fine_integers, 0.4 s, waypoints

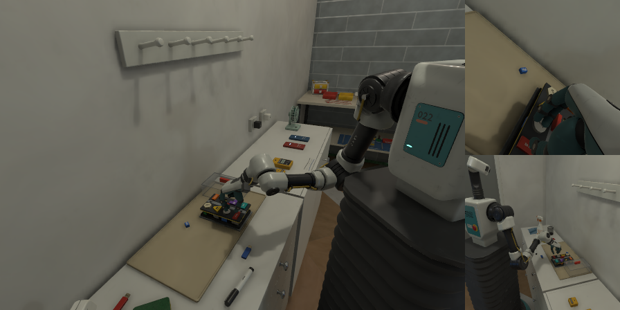R 386 -372 913, 3 -1 -100, 77 -64 3, 21, tips 15 28 124, 23 65 126, 7 65 125, -10 42 57, -22 41 52. Base. Camera 558 311 1487, -23 -86 -45, -96 27 -3
38617,-37175,91287,28260,13263,323,2143,1488,2833,12402,2350,6498,12581,667,6455,12519,-999,4237,5697,-2206,4117,5162,0,0,0

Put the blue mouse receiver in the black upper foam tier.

48061,-40017,88947,24117,19976,205,2125,1486,2901,12401,2350,6488,12484,665,6468,12524,-985,3937,6569,-2083,3881,5841,5,1,2
